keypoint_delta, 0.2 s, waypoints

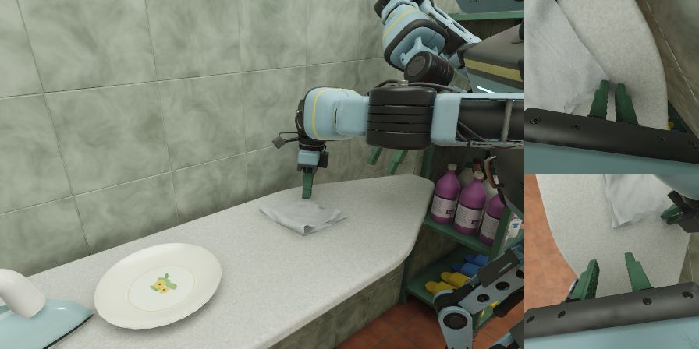R 259 279 684, -39 92 -11, -56 -14 82, 40. L 106 394 781, -7 99 -9, 27 10 96, 12. Camera 1287, -1 40 92, 100 3 0

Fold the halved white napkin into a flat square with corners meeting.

R499500499 L499505497496500490499500499
